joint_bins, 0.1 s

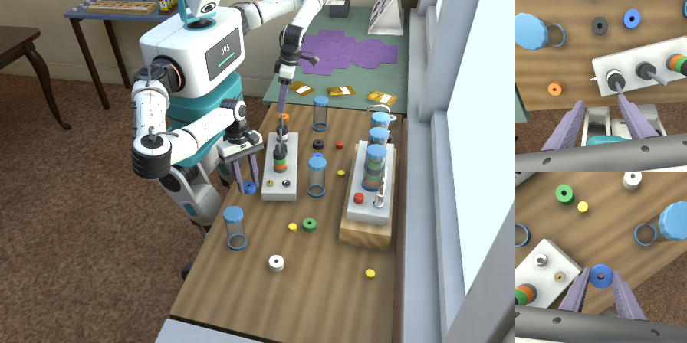R joints 88 57 -103 142 -111 87 -59, 312 -220 102, 14 -10 -98, -56 -83 0, 40. L joints 104 48 -102 135 -74 81 -81, 265 150 175, -17 -5 -98, 27 -96 0, 64. Torso joints 350. Base. Camera 795 -985 946, -38 65 -66, 89 45 -7

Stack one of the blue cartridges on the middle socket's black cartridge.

132 112 136 125 140 134 139 60 122 143 123 134 120 128 119 127 128 128 128 128
